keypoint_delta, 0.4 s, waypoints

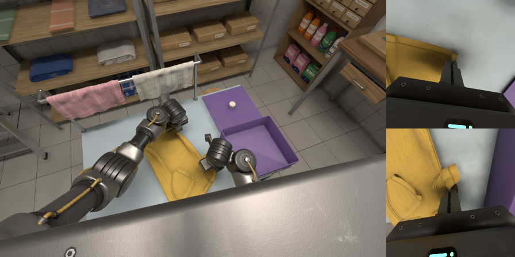R 76 741 243, -4 99 11, 87 -2 50, 4. L -87 757 431, -6 98 16, 87 -3 50, 4. Base. Head -12 60. Camera 788, 0 87 50, 100 0 0

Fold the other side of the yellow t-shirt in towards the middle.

R486478483499498515491498510 L490489494504499502496499498 B500500500 E499500
